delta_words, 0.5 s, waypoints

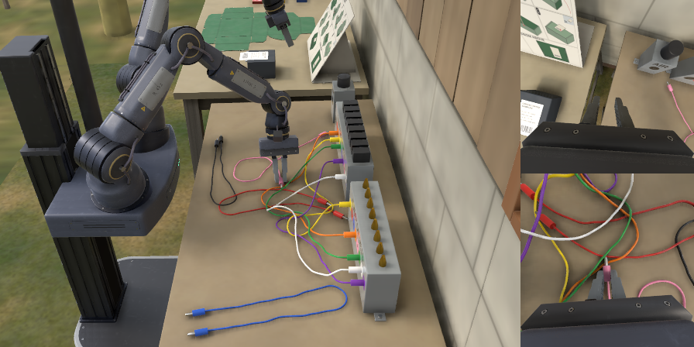R 19 925 1246, 3 94 -34, -100 0 -8, 12. L 69 712 1757, 34 94 5, 15 0 -99, 27. Base. Camera 1741, -3 59 81, 100 4 0

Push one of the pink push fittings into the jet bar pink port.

R right 3 up 38 near 13 ccw 4 close 11 L right 0 B500500500
